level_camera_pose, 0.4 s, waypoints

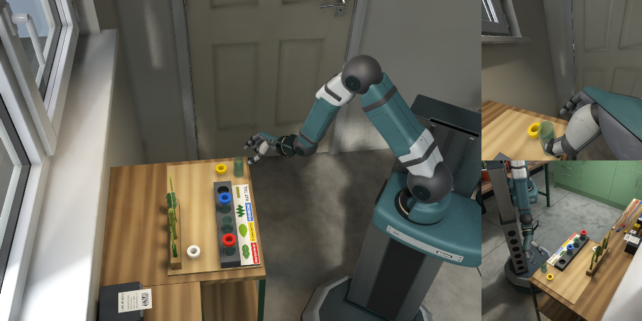R 24 1253 1221, -72 69 -11, -14 1 99, 35, tips 15 12 125, 15 81 125, 7 44 74. Base. Camera 1358, 0 72 69, 100 0 0
R506813555428569489486501599035t500500500i500500500m500500500 B500500500

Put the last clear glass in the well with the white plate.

R502818555428569488483500599030t500504500i500496500m500499499
